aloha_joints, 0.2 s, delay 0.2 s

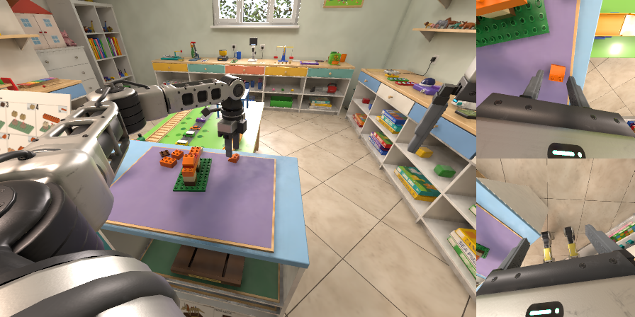R joints 121 17 -99 76 -61 98 -121, 463 -55 262, 0 0 -100, 0 -100 0, 110. L joints 89 59 -90 72 90 -90 120, 505 418 56, -1 0 -100, 96 28 -1, 46. Torso joints 299. Base. Head 40 36. Camera 107 57 407, 62 52 -59, 65 -76 0
[1.552, 1.024, -1.568, 1.259, 1.569, -1.563, 2.091, 0.42, 2.117, 0.291, -1.722, 1.320, -1.069, 1.713, -2.117, 1.00, 0.299, 0.000, 0.000, 0.000, 0.702, 0.628]

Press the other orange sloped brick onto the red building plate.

[1.540, 1.018, -1.567, 1.248, 1.565, -1.542, 2.121, 0.42, 2.117, 0.291, -1.721, 1.319, -1.068, 1.713, -2.117, 1.00, 0.299, 0.000, 0.000, 0.000, 0.700, 0.628]
